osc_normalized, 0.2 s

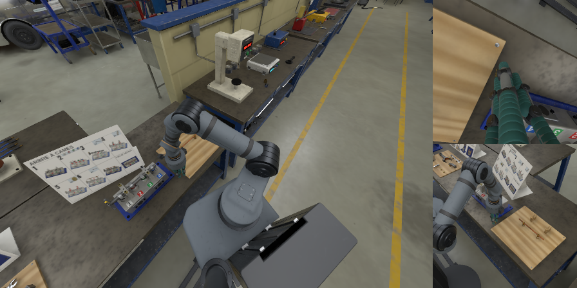R 420 125 37, -3 5 -100, -100 2 3, 18. Base. Camera 1 131 854, 49 -30 -81, -52 -85 0

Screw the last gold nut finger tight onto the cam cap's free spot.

[0.026, -0.018, 0.019, 0.186, 0.077, -0.028, 0.86, 0.000, 0.000, 0.000]
